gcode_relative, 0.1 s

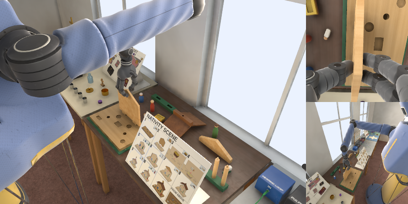R 656 46 224, -3 2 -100, -97 25 4, 6, tips 0 -15 176, 15 14 178, -15 14 178. Base. Camera -199 -813 1048, 63 50 -60, 61 -79 -1

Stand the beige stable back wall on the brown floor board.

G91 G1 X0.0 Y0.0 Z-2.4 A0.0 B0.0 C0.0 S0.0
